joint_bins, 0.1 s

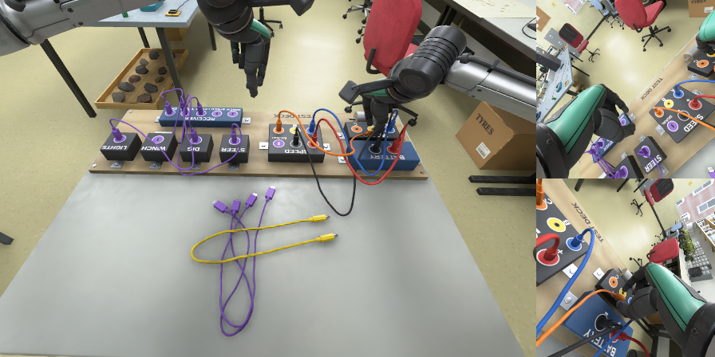R joints 84 55 -73 106 47 -76 40, 594 -234 63, 4 -24 -97, 99 13 1, 10, tips 15 29 124, 15 65 126, 7 44 74, -10 41 66, -21 39 60. L joints 106 29 -85 90 67 -73 48, 607 23 153, 1 2 -100, -96 27 0, 13, tips 15 -27 124, 15 -67 125, 6 -43 74, -10 -41 66, -21 -39 60. Torso joints 198. Base. Head 0 40. Camera 162 0 400, 64 0 -77, 0 -100 0

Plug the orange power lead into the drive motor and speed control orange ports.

128 130 128 128 130 133 122 28 128 128 128 128 128 128 128 128 128 128 128 128 128 128 128 128 128 128 128 128 128 128 33 128 128 128 128 128 128 128 128 128 128 128 128 128 128 128 128 128 128 128 128 128
